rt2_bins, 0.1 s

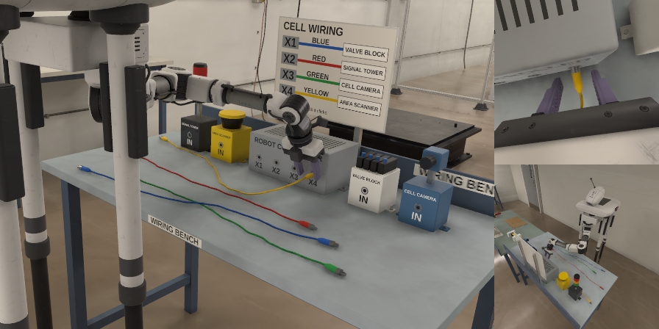R 744 -244 66, 43 -6 -90, -13 -99 0, 49. Base. Camera -581 -868 584, 80 50 -33, 55 -84 5

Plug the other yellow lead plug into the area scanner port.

0 128 128 128 128 128 128 142 128 128 128
